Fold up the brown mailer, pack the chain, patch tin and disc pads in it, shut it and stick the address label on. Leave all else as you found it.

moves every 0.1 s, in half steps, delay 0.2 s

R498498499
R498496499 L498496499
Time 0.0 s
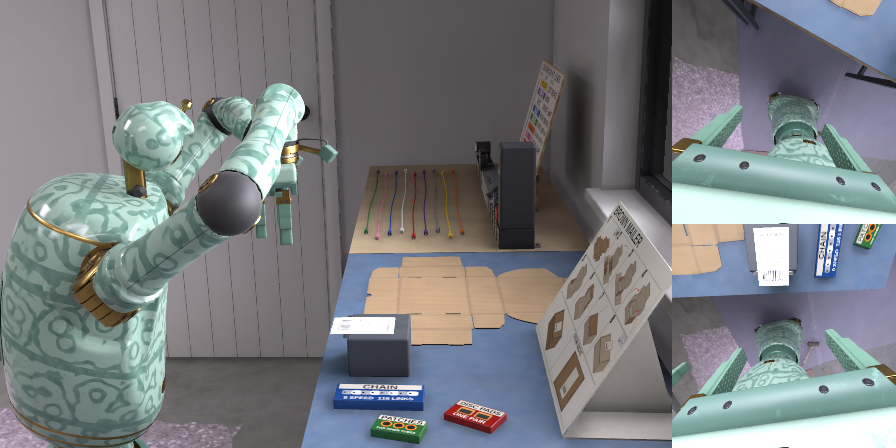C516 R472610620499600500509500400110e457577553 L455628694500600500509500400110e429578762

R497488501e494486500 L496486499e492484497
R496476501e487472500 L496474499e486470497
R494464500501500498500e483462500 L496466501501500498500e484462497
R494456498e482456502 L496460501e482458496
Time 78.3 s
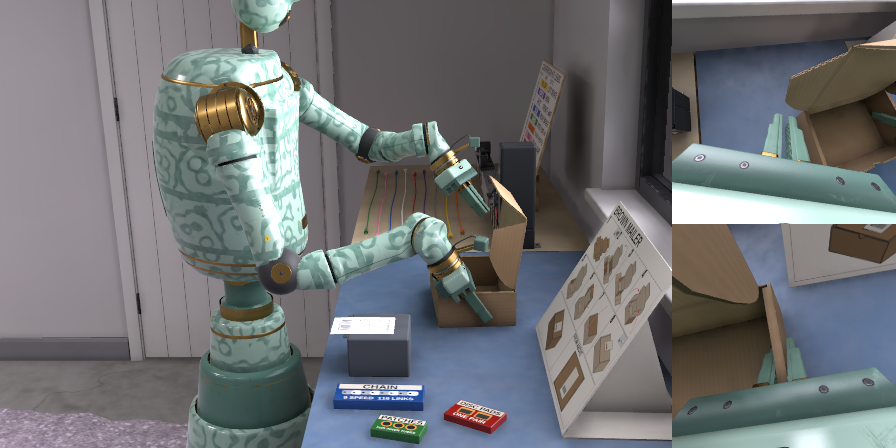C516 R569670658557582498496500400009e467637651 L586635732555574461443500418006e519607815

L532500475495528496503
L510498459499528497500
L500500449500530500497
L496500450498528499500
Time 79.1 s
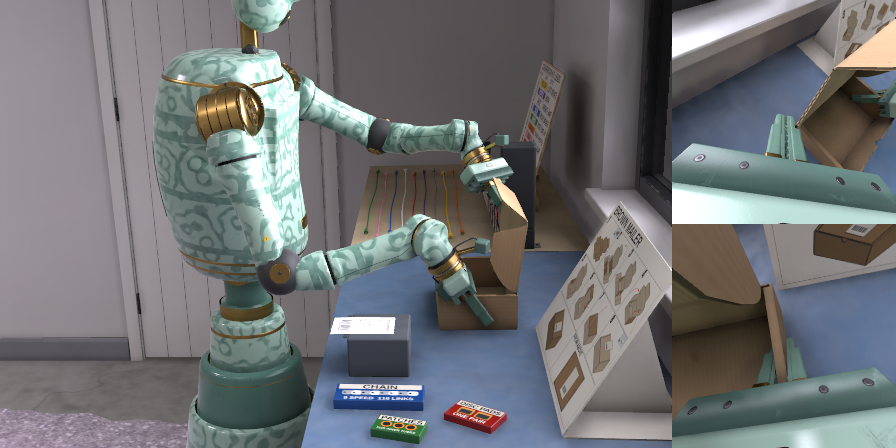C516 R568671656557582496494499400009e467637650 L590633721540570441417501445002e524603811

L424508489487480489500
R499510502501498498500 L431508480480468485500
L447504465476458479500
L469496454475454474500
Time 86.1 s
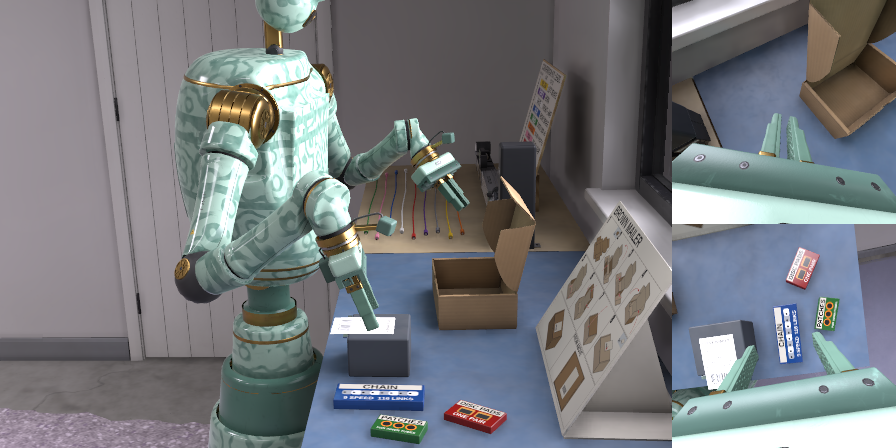C516 R509637585534594498496499400077e435625611 L570635741555572458428515432010e500628816

hold
R500514500500502500500
R500532500501506503500
R502554501501510504500e517534544
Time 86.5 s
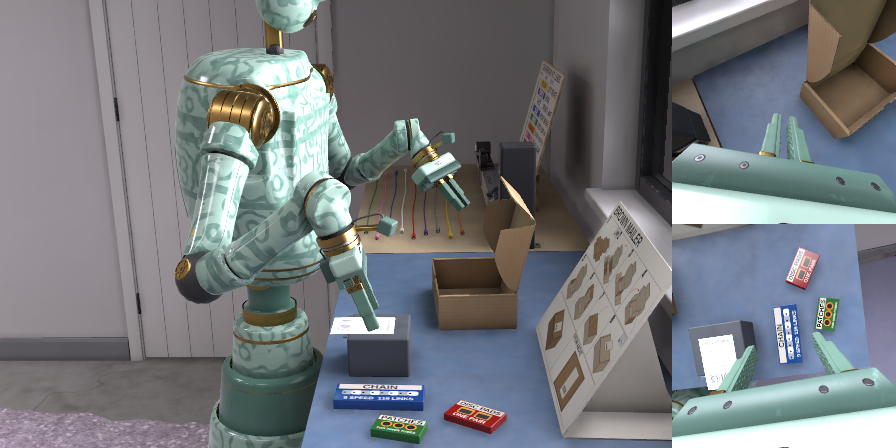C516 R509637585534594498496499400077e435626612 L570635741555572458428515432010e500628816

R502568501501512504500e526542560
R500558500501510503500e520534551
R500538500499506502500e512520534
R500518500
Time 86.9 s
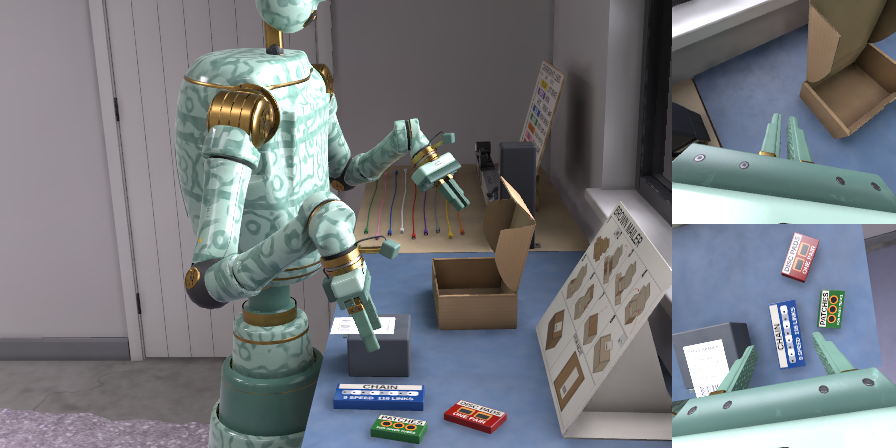C516 R509650585531595497489500401077e439633622 L570635741555572458428515432010e500628816

hold
hold
hold
R504526499
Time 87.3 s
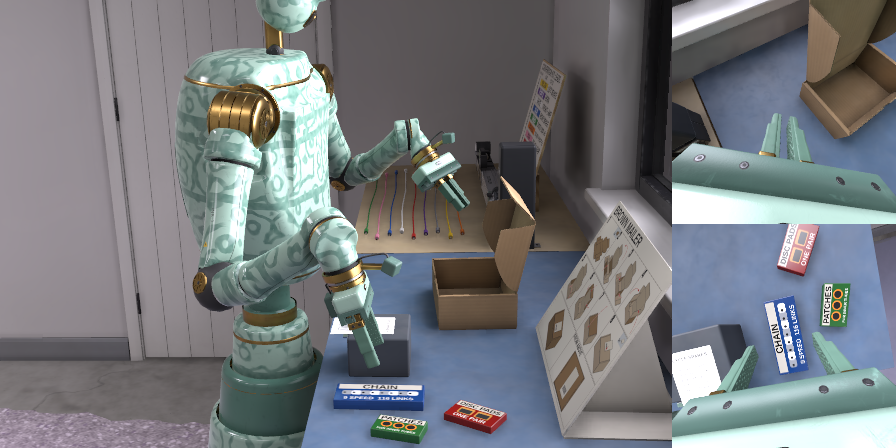C516 R509653585531595496488500401077e440634624 L570635741555572458428515432010e500628816

R509552499
R508566501
R506568500
R502562501e505510529
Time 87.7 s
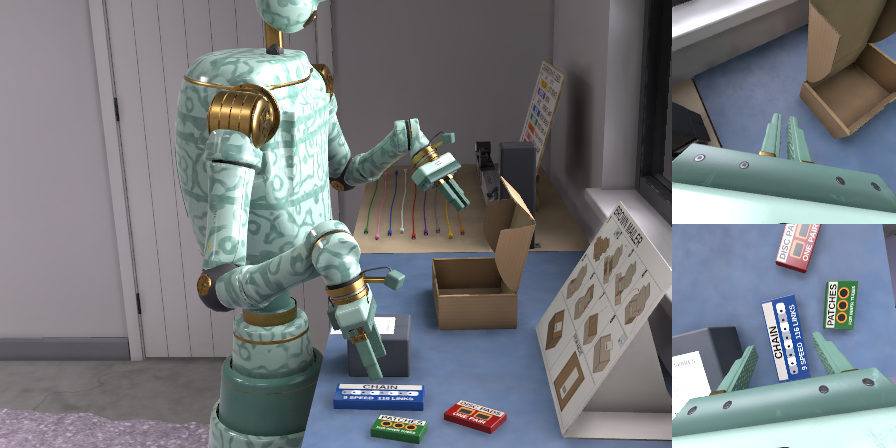C516 R511662585531595496488500401077e442636629 L570635741555572458428515432010e500628816

R500550500e502508524
R500528500
hold
hold
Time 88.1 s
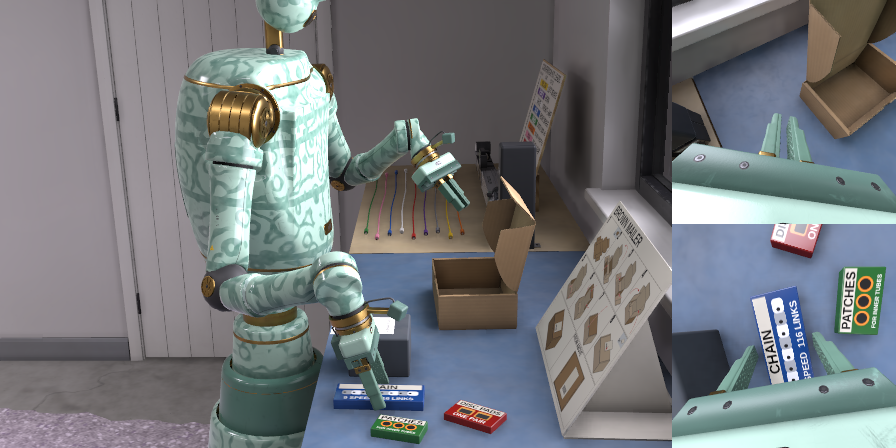C516 R511673585531595496488500401077e442638634 L570635741555572458428515432010e500628816

R498500499500502500474
hold
hold
hold
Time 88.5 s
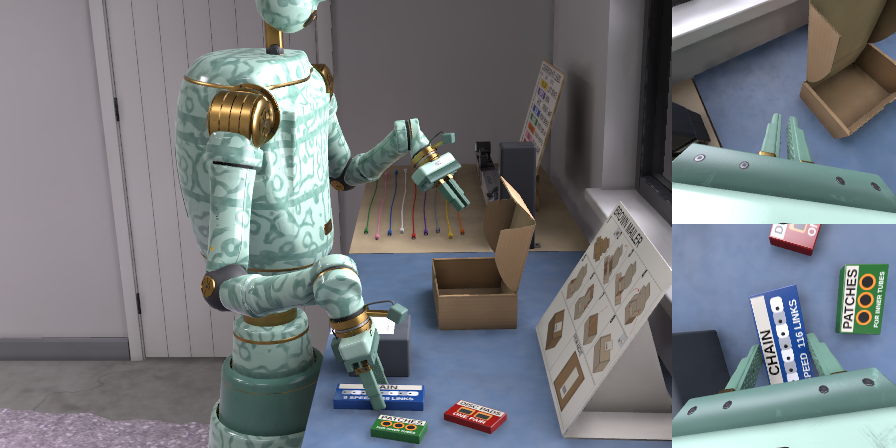C516 R511673584531595496487500401060e442638634 L570635741555572458428515432010e500628816

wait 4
R499482502
R499460502
R503434503500498500500
R506418508500494500500
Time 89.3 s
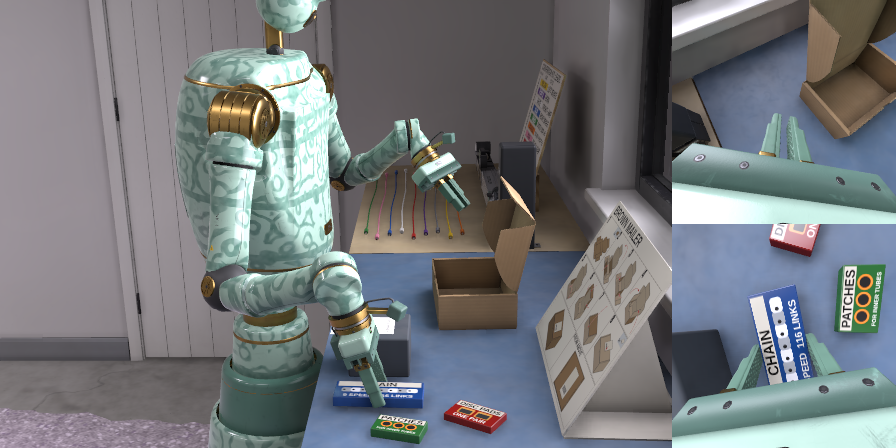C516 R511669585531595496487500401060e442638633 L570635741555572458428515432010e500628816

R516420527500486500500e509488469
R528436548499478497500e511490474
R545456573499466497500e515494482
R557470594499456497500e524498487
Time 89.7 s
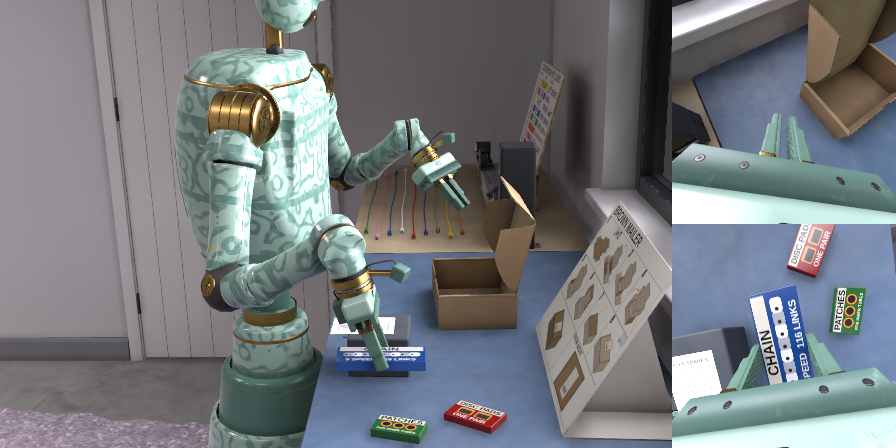C516 R514654590531595498496499400060e444635627 L570635741555572458428515432010e500628816

R563476604499452497500e533498490
R566478609497450497500e531488472
R565478611497448497500e541486472
R563480613499448497500e559494489
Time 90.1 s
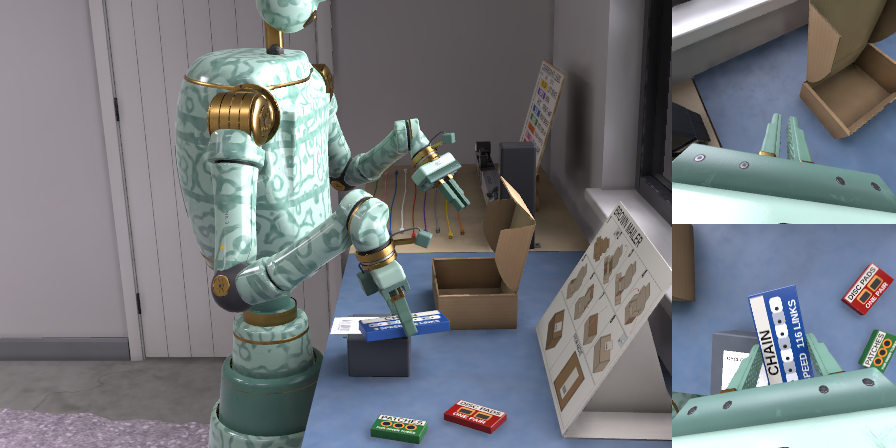C516 R527649612531595507530497405060e450634623 L570635741555572458428515432010e500628816

R565480613499448496500e570492494
R565482613499448496500e573486491
R558486613499450497500e575490509
R554490614499450497500e577496533
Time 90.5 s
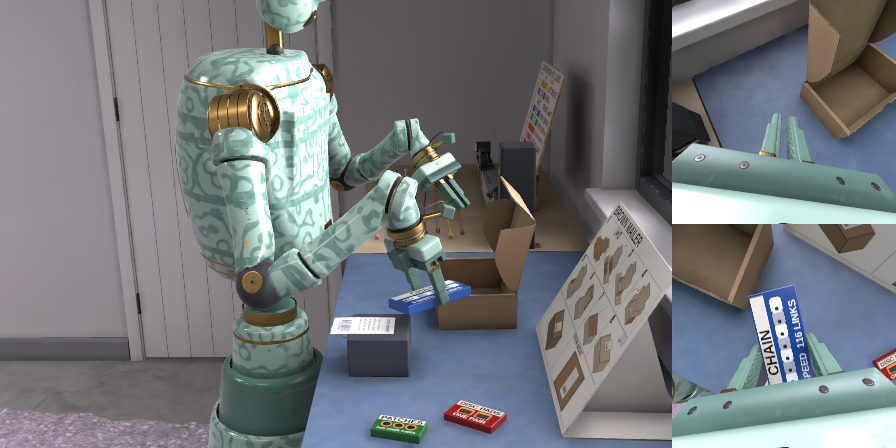C516 R541646636528594517564495423060e464632621 L570635741555572458428515432010e500628816

R551494617499448496500e575500551
R548500620498448495500e570502562
R542504622498450495500e564500571
R538508623497450497500e559496575
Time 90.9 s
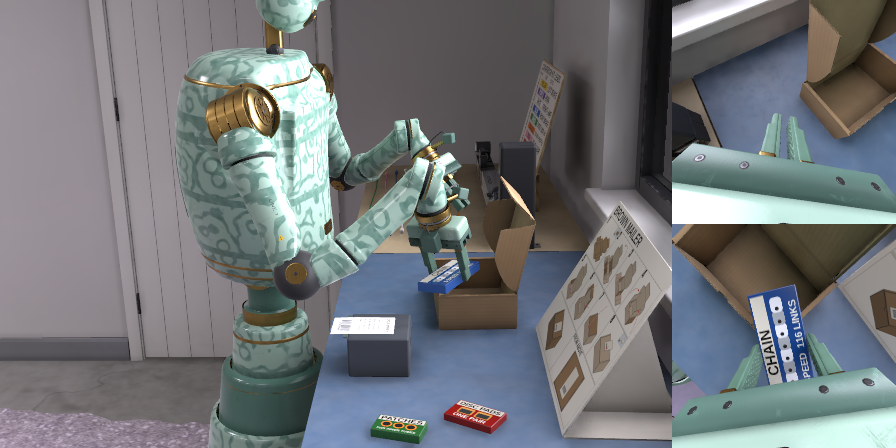C516 R552646661522594525588492453060e480631631 L570635741555572458428515432010e500628816

R534510617499452497500e552492575
R531508608499456496500e545490571
R523504582499466496500
R514502551499480497500
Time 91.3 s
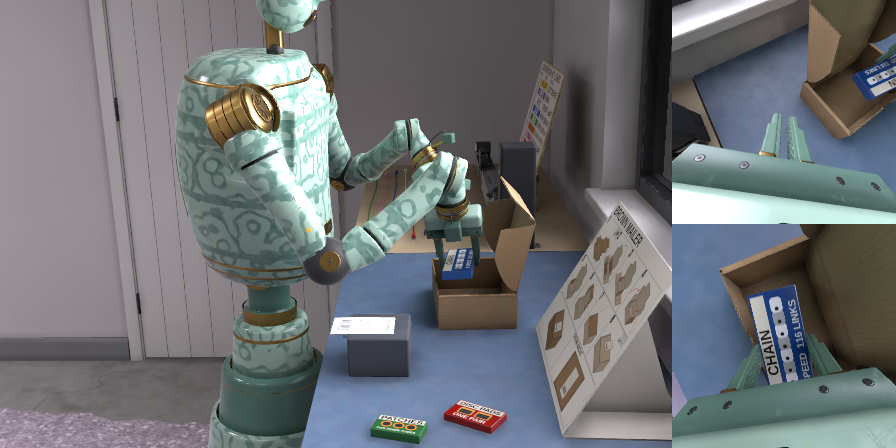C516 R559649686513595529599490486060e492630647 L570635741555572458428515432010e500628816

R507498523501490498500
hold
hold
R497498501
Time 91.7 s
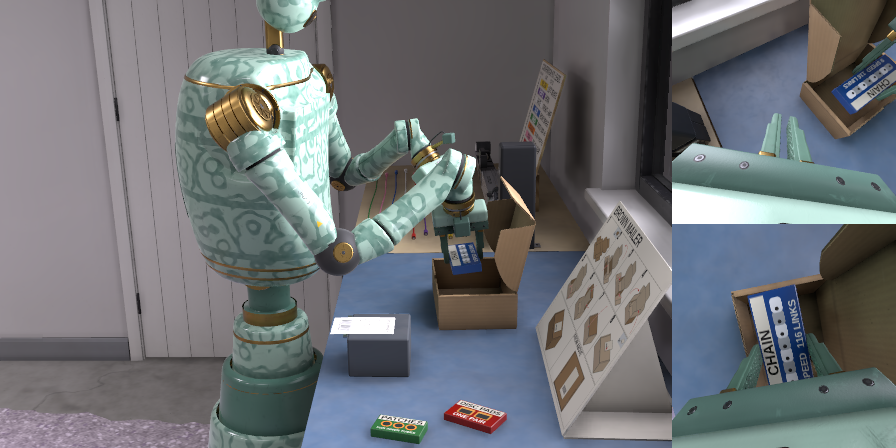C516 R561649692511595530599489496060e495629651 L570635741555572458428515432010e500628816

R497500501
R501512498
R503528497
R506548496
R506562494500502500500
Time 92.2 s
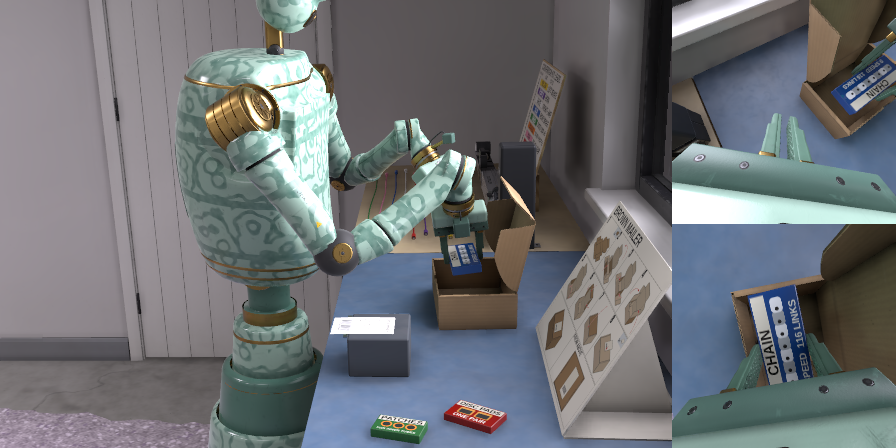C516 R561652692511595530599489496060e493629651 L570635741555572458428515432010e500628816

R506566494
R506560494
R503546497
R501536498501500498510
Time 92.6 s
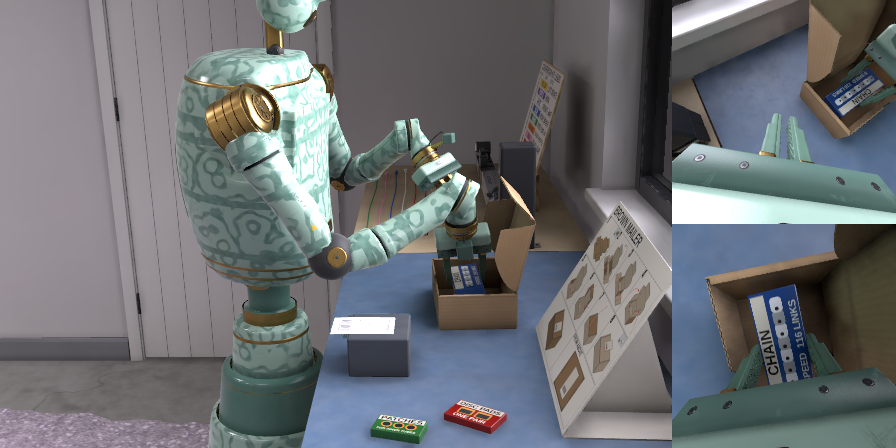C516 R563665691511595530599490495060e491631651 L570635741555572458428515432010e500628816

R498518499
hold
R498500499
hold
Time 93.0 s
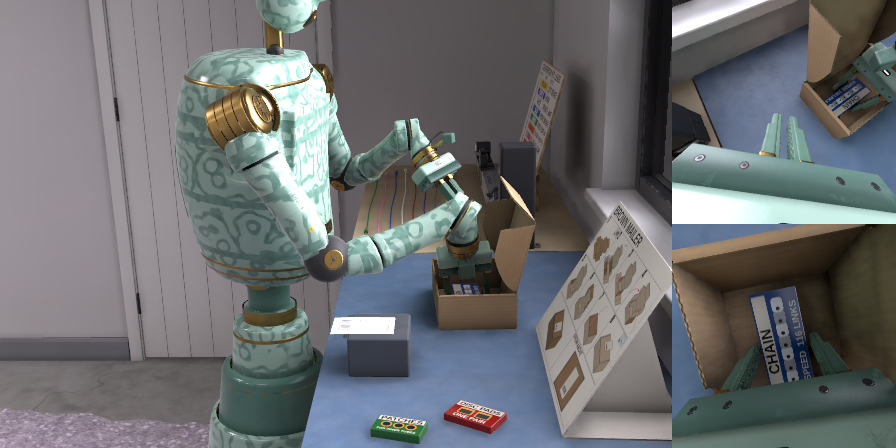C516 R563672691512594531599489496070e489632651 L570635741555572458428515432010e500628816

hold
hold
hold
R498478499e501500509
R496454499
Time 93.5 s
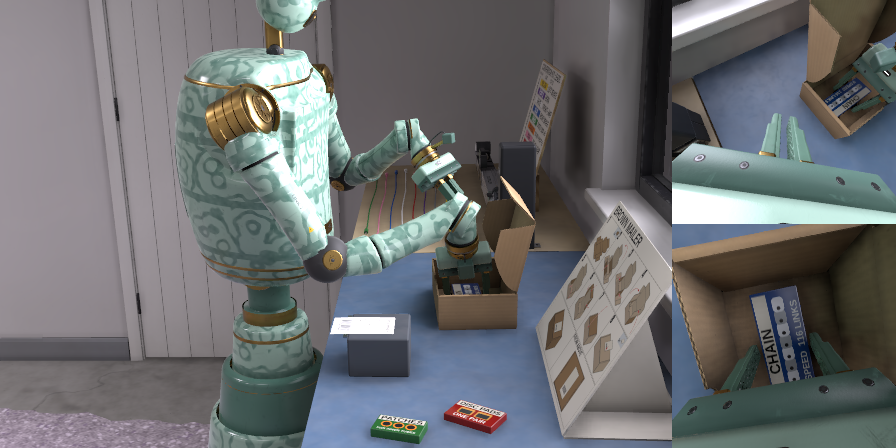C516 R563672691512594531599489495070e489632651 L570635741555572458428515432010e500628816

R494428500500502500500
R491412495499504502500
R484420471499512502500
R477444443502522501500
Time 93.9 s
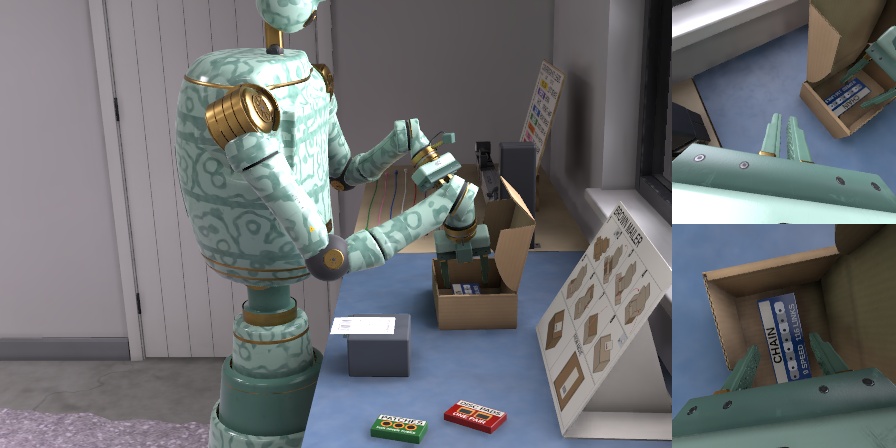C516 R562657690512594530599489494070e491631651 L570635741555572458428515432010e500628816

R467472411504536501500e463512449
R461492387503546503500e444516441
R458502378503550503500e435514437
R456504375503550503500e432510439
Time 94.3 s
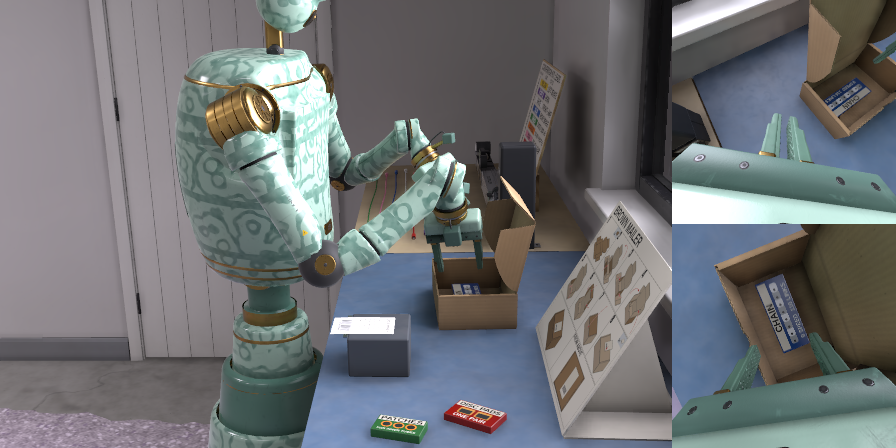C516 R555650673519594528595490469070e484633641 L570635741555572458428515432010e500628816

R457506373503550503500e432506445
R457506373503550503497e435502450
R457504373501552503500e437498457
R456504375501552504500e439494462
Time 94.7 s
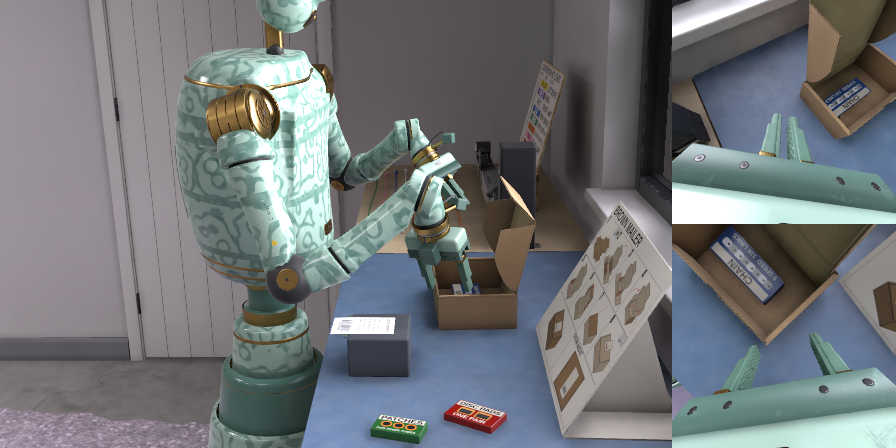C516 R547651645527594522577493436067e469635629 L570635741555572458428515432010e500628816

R456504375503552503500e445492468
R455504372503552503500e450492472
R457504373501552503500e458492475
R456504375501550503500e465490479
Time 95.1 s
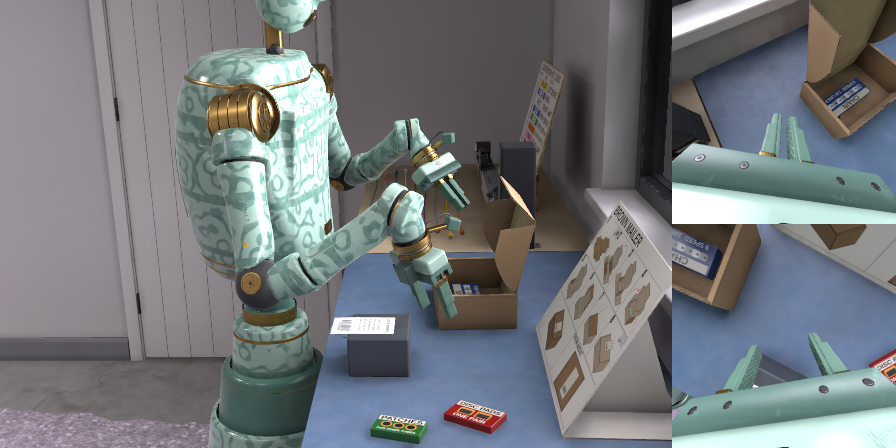C516 R537651618532594512547496412067e457633622 L570635741555572458428515432010e500628816

R456504375501550503500e473490480
R456504375501552503497e481488481
R456504375501552503500e490488480
R458502376502552501500e497486478
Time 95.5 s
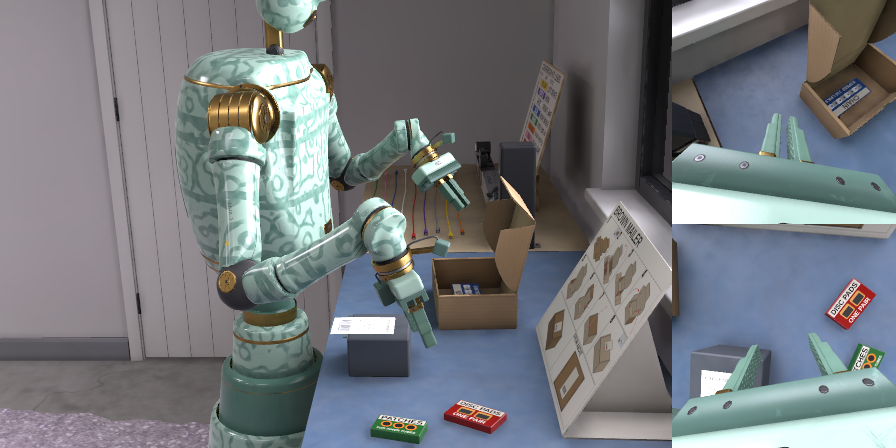C516 R528652591533594502511498401064e451631617 L570635741555572458428515432010e500628816

R459504380502550501500e504484476
R462502390501546503500e508482475
R471502418501534503500
R482500447499522502500
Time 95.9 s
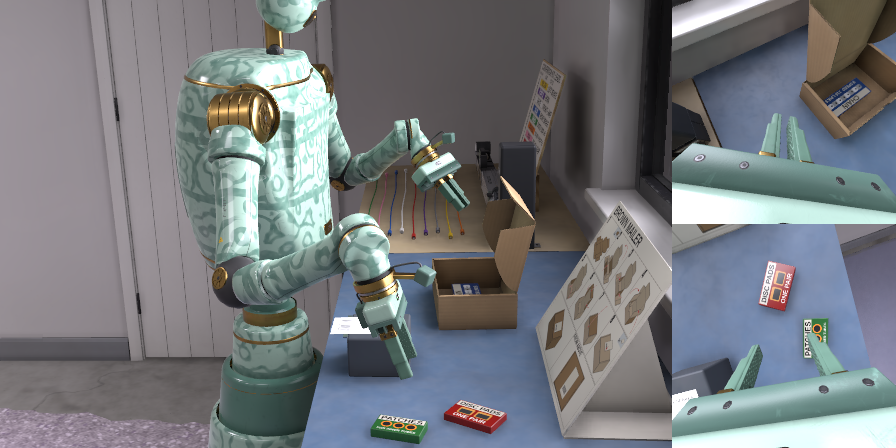C516 R520653565531595492474500403064e451627612 L570635741555572458428515432010e500628816

R491500476
hold
hold
R500500500
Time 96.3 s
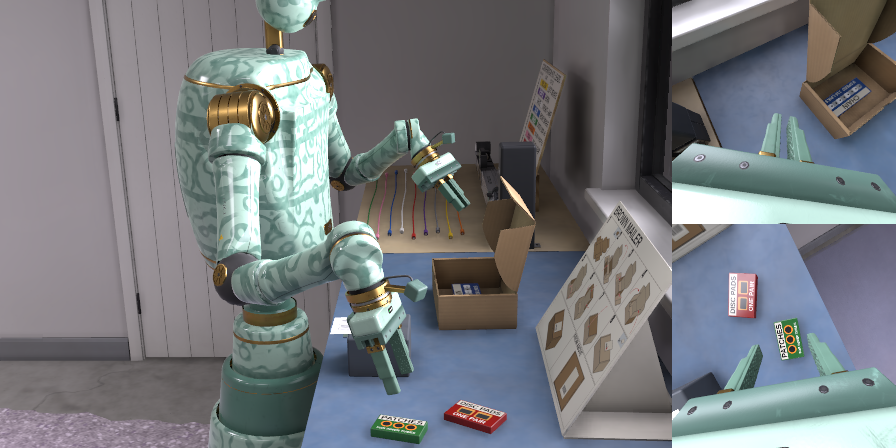C516 R517653558529595489465500406064e452626610 L570635741555572458428515432010e500628816

R500502500
R500518500
R499538497500502500500
R499560497
R498574499
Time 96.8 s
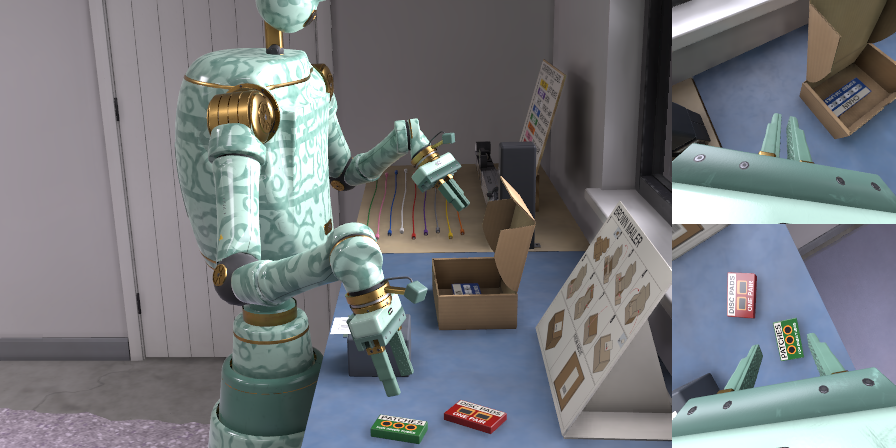C516 R518656558529595489465500406064e452627611 L570635741555572458428515432010e500628816

R498570499
R498556499
R500530500
R500508500
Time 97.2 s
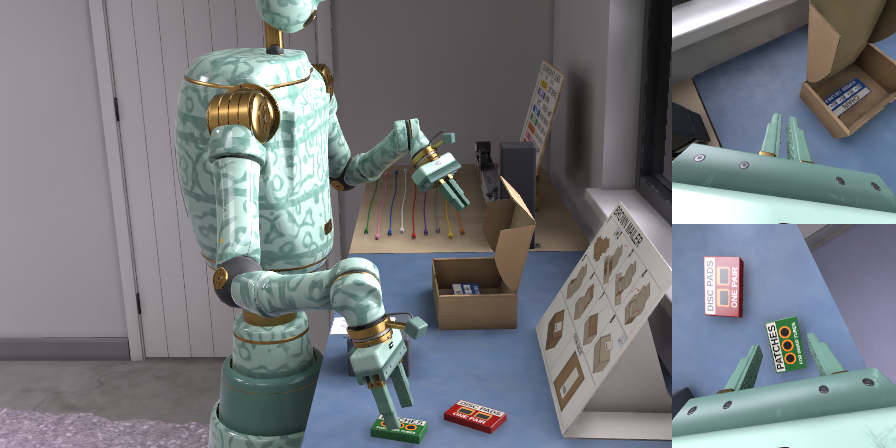C516 R517671557529595489464500407064e451629614 L570635741555572458428515432010e500628816

hold
R499500502500502500475
hold
hold
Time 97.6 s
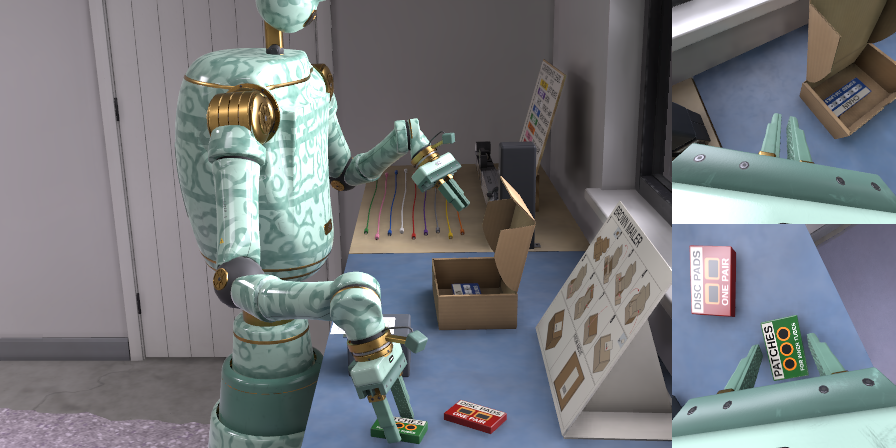C516 R517673558529595489464500407062e451629615 L570635741555572458428515432010e500628816

hold
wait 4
R500478500e504500501
R500454500e503498497
R501432504e504494489
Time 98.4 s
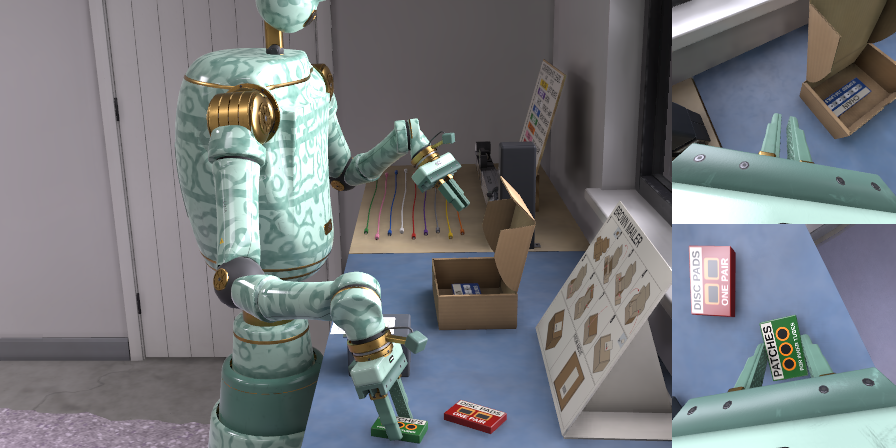C516 R517672558529595489464500407047e451629615 L570635741555572458428515432010e500628816

R504420512500498500500
R513430536500496500500
R523448563502494501500
R533472594502492501500
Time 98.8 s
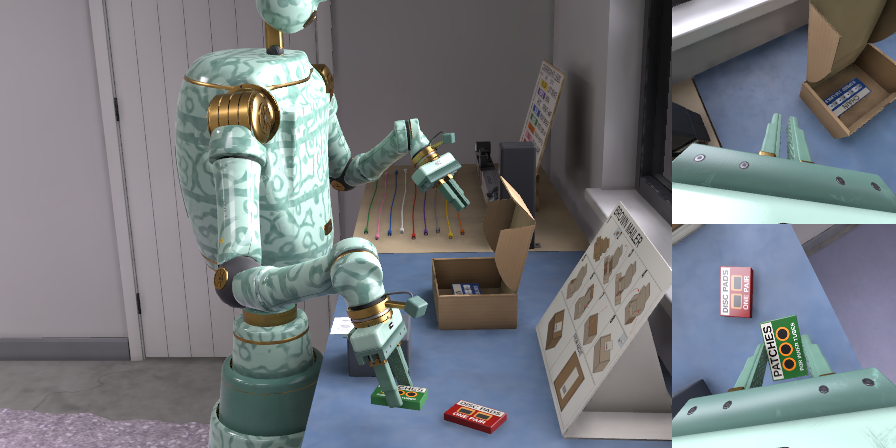C516 R519656561529595488465499406047e452628613 L570635741555572458428515432010e500628816

R543488616502492501500e510524539
R546496626502490501500e516526546
R547496628503490499500e520522545
R547498628503490499500e525520545
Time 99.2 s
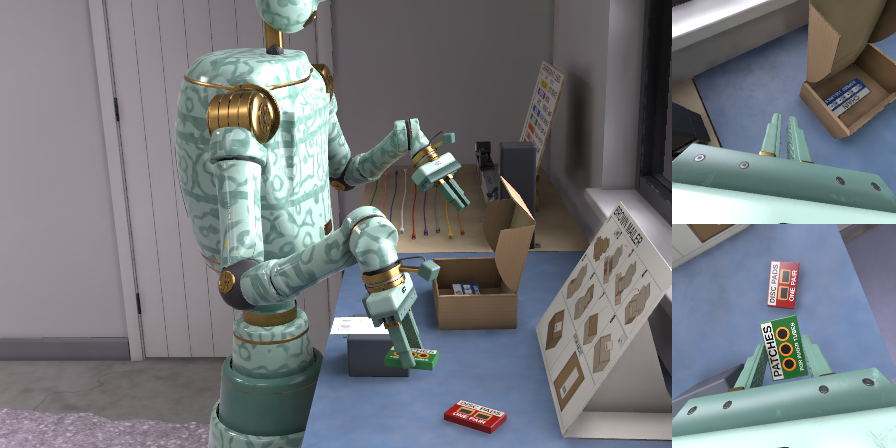C516 R527652584529595490470499405047e454632620 L570635741555572458428515432010e500628816

R547498628502490501500e531520546
R546496630502490501500e536518548
R546496630500490500500e541514554
R547496628500490500500e543512559
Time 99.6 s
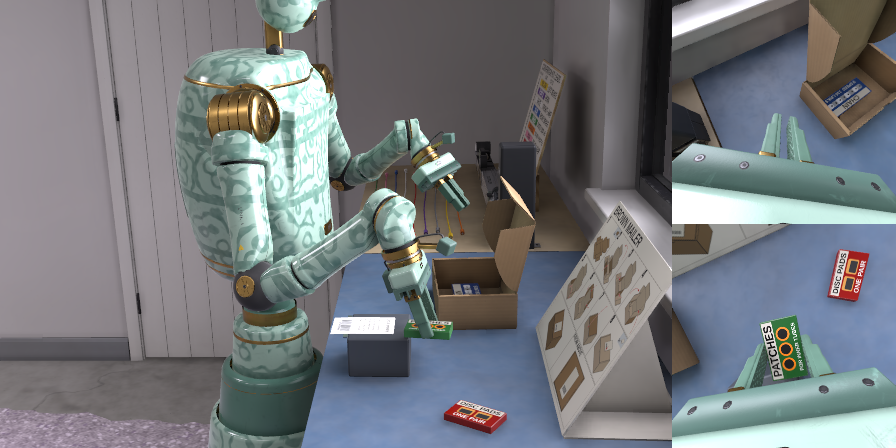C516 R537652612530595493477500403047e460637630 L570635741555572458428515432010e500628816

R547496628502490501500e547508561
R545496628502490501500e546504562
R546496626503488499500e546500564
R546496626501488498500e544496562
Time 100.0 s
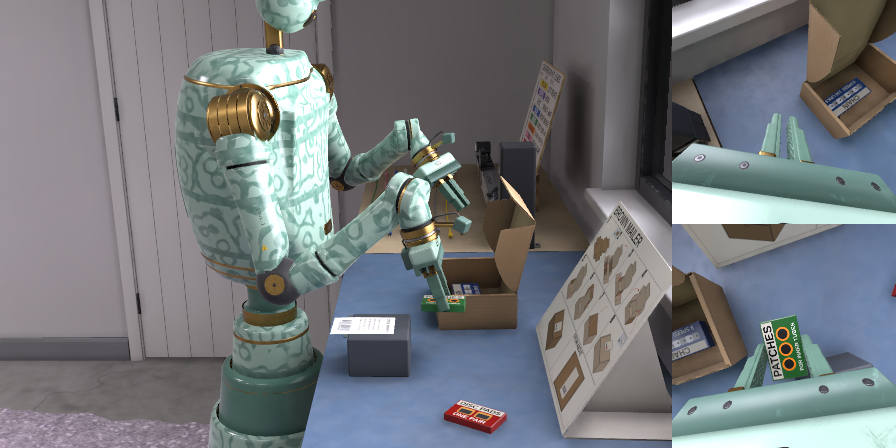C516 R547651640530595495484499401047e470638644 L570635741555572458428515432010e500628816

R546496626500490500500e546492558
R542494622500492500500e546486552
R539494613503492499500
R530496584503492499500
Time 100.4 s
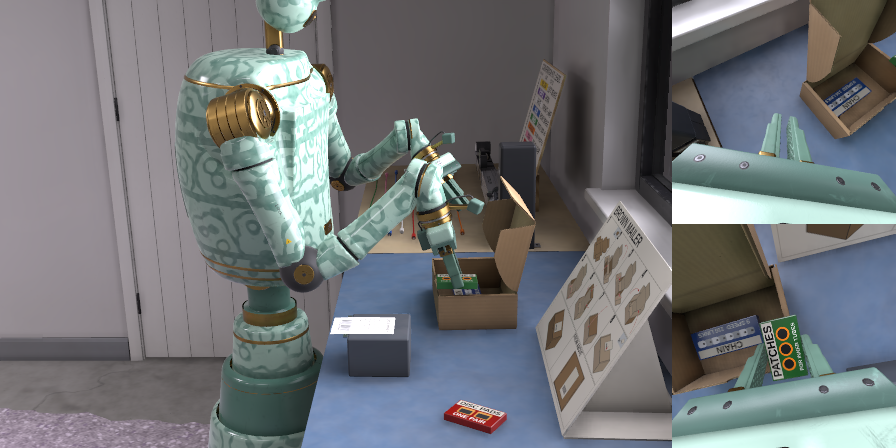C516 R556650667530595496491499400047e480637657 L570635741555572458428515432010e500628816

R518498551
R507498523
hold
hold
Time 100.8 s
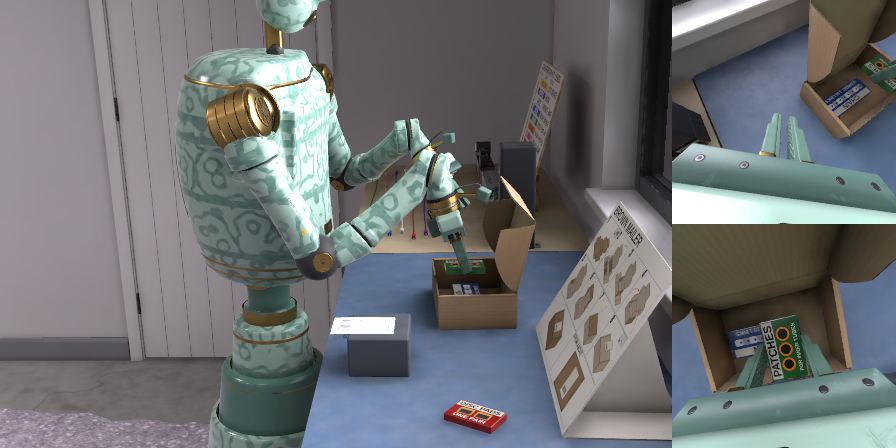C516 R561650680531595498495500400047e485634662 L570635741555572458428515432010e500628816

R500500500
R500502500
R500510500
R502522501
R504540501
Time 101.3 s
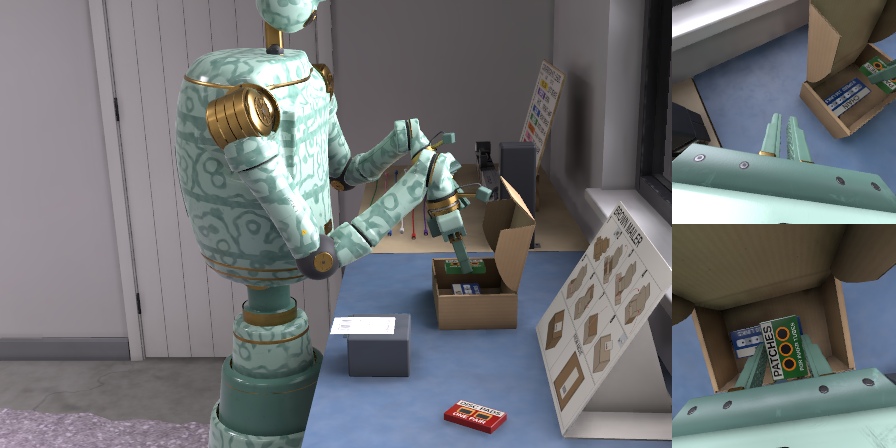C516 R561650680531595498495500400047e485634662 L570635741555572458428515432010e500628816

R506552502
R506552502
R504546501
R502538501
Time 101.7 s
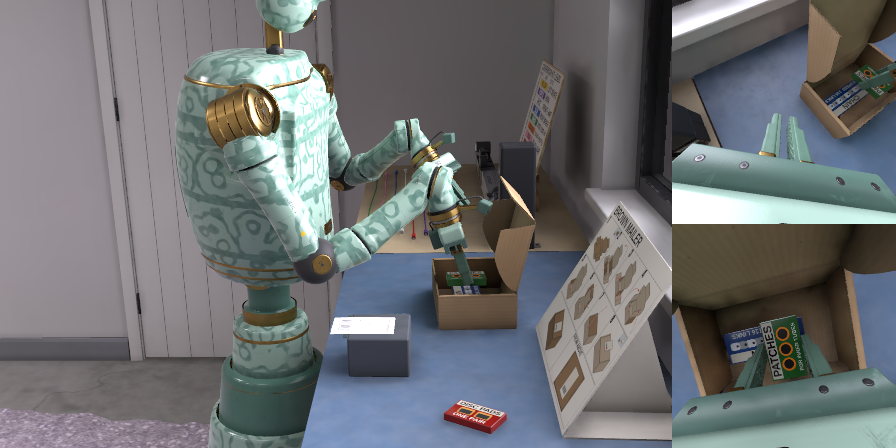C516 R562660681531595498495500400047e483635656 L570635741555572458428515432010e500628816

R498530499501500498511
R498516499
Re501500490
hold
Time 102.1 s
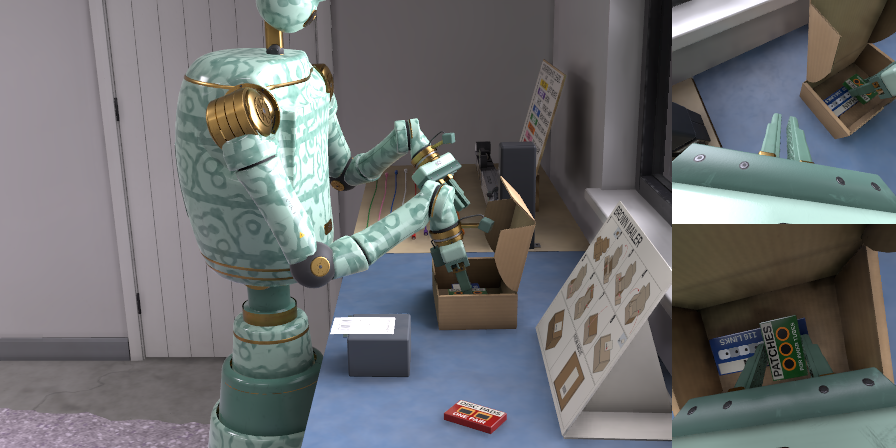C516 R562668681531595498495500400058e482636653 L570635741555572458428515432010e500628816

hold
hold
hold
hold
R497478501
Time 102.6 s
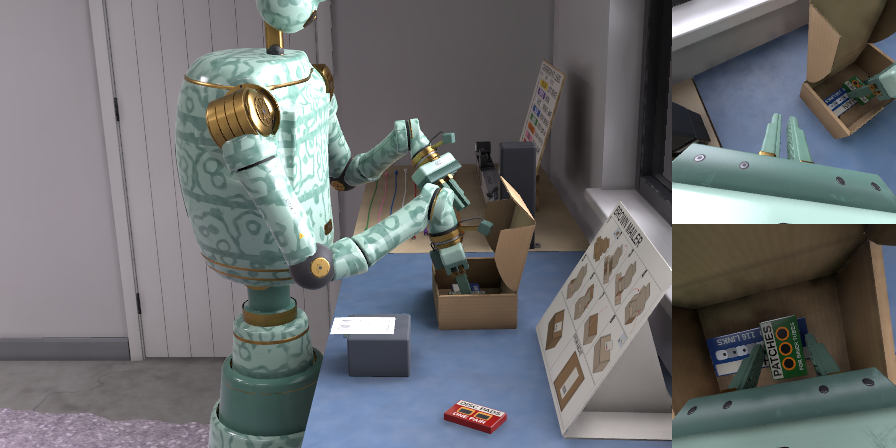C516 R562668681531595498495500400058e482636652 L570635741555572458428515432010e500628816

R496454501
R492434493
R490426480499504502500
R488442447499508502500
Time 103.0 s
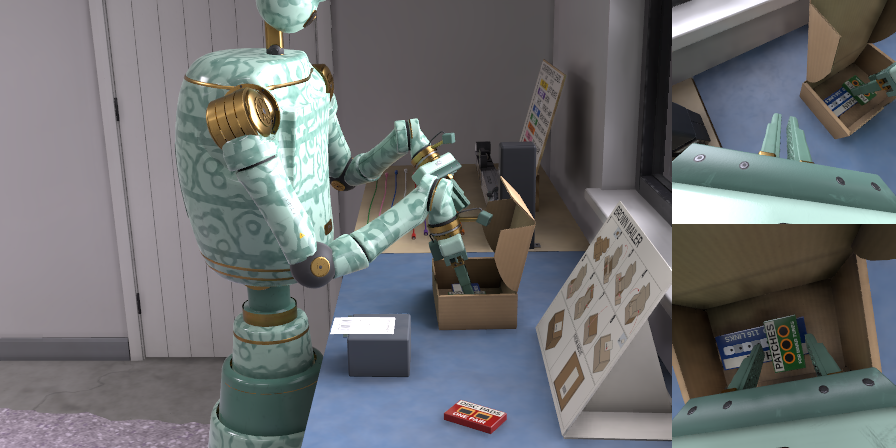C516 R561659680532595499495500400058e483635656 L570635741555572458428515432010e500628816

R487468415500512500503e492502487
R484488387500516500500e484504461
R484498374497520501505e482504447
R485502370497520501500
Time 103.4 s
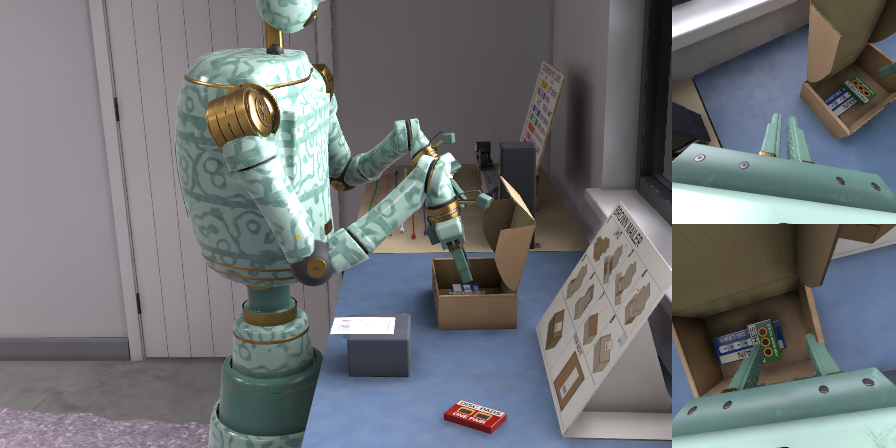C516 R559650663531595497486501401061e481636654 L570635741555572458428515432010e500628816

R485504370500520500500
R484504370500518500500
R484502370498518499503
R485502372498520499500
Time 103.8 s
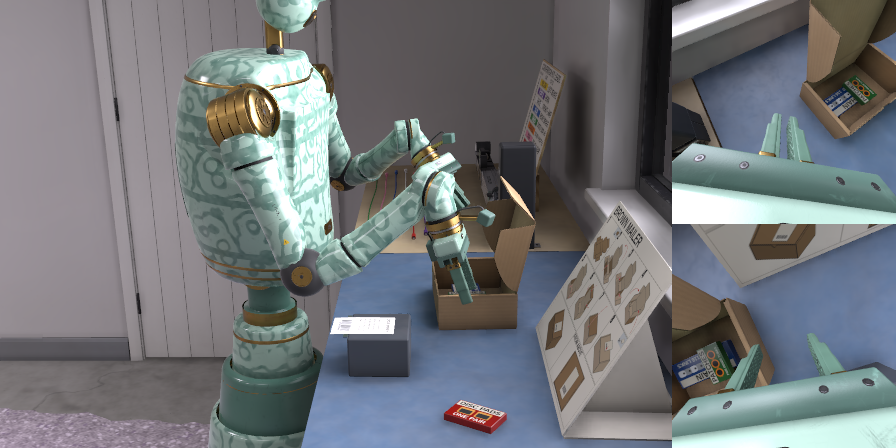C516 R556651635530595492472501404063e477636641 L570635741555572458428515432010e500628816

R485502372500520500500
R485502370500520500500
R485502370498518499503
R483502371498518499500
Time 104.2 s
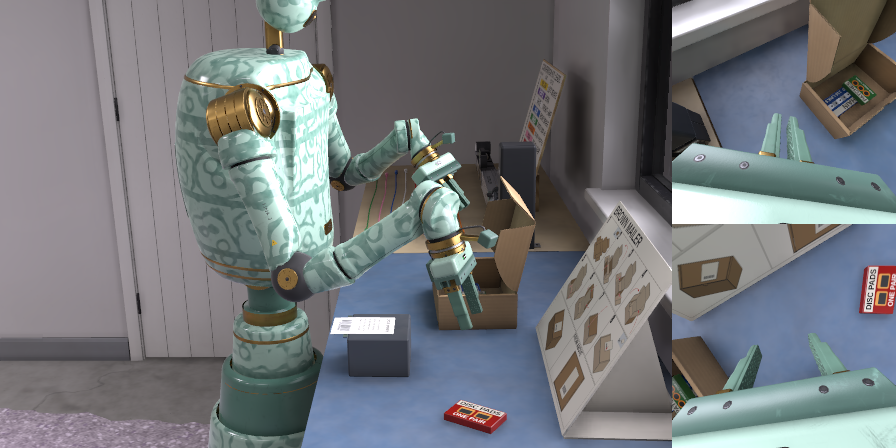C516 R553652607528595488458501409066e475632628 L570635741555572458428515432010e500628816

R484502374498520499500
R485502377498518499500
R486502387500516500500
R491500416500512500500
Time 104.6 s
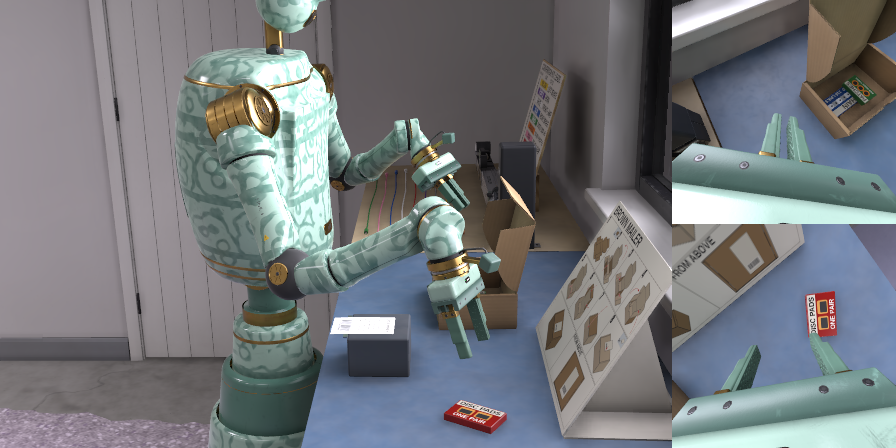C516 R550653579526595484446500416069e474626616 L570635741555572458428515432010e500628816

R494500449498508499500
R497500478
R498498493
hold
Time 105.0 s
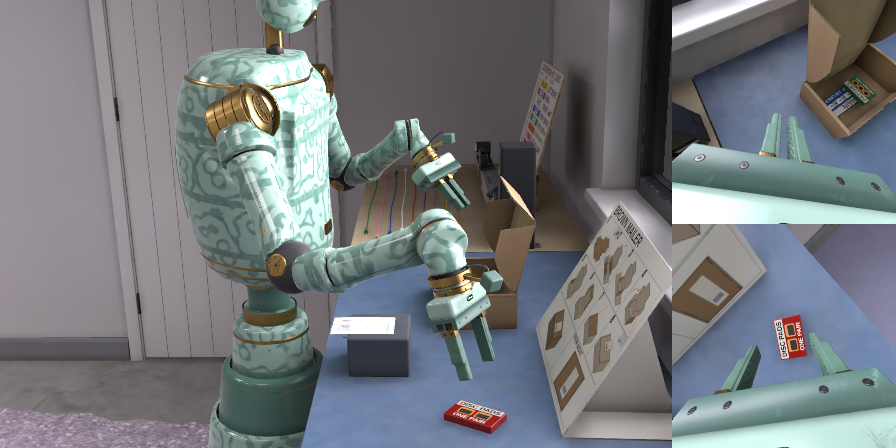C516 R549653566525595482441500419069e475621610 L570635741555572458428515432010e500628816

hold
R500518500500502500500
R500540500
R498562499500502500500
R499574497
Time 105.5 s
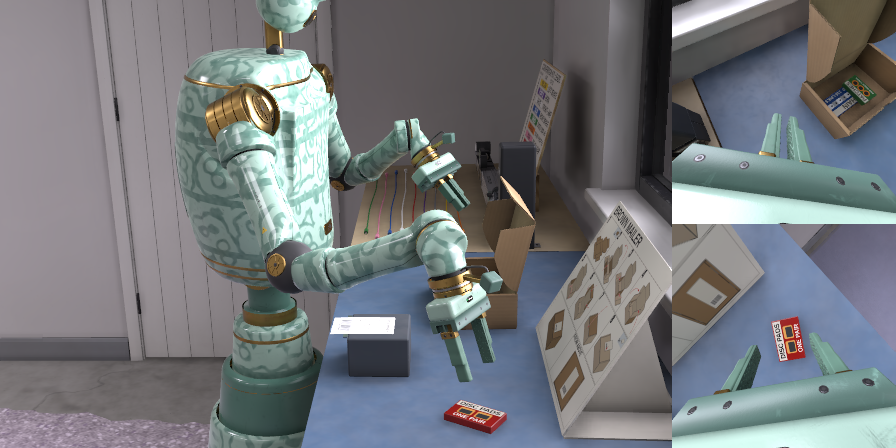C516 R549656565525595482440500420069e474622611 L570635741555572458428515432010e500628816

R498570499
R498554499
R497530501
R499510502
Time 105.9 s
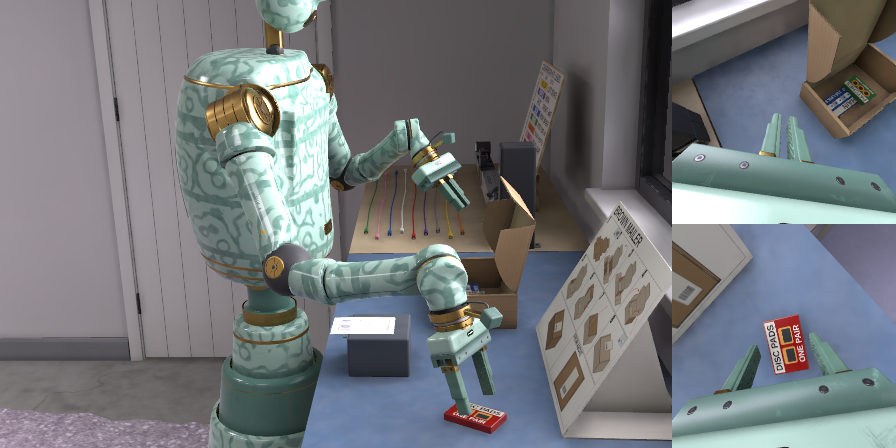C516 R548671565524595482440500420069e473624612 L570635741555572458428515432010e500628816

hold
R500500500500502500477
hold
hold
